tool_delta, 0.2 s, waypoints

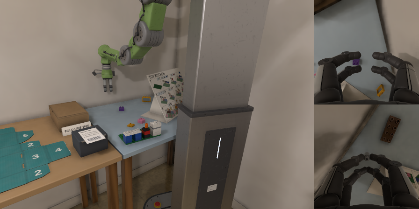R 326 407 1398, 0 100 0, -19 0 -98, 10, tips 19 -12 146, 18 14 145, -18 5 146, -18 -5 145. L -316 345 1198, 1 100 -1, -28 1 96, 23, tips 19 19 130, 18 -20 130, -18 -19 131, -18 19 131. Base. Camera 467, 1 34 94, 100 -3 0

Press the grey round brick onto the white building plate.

R519553479500500516490t500518491i500474487m500474484r500525485 L501499500500500500499t500500500i500500500m500500500r500500499 B500499500
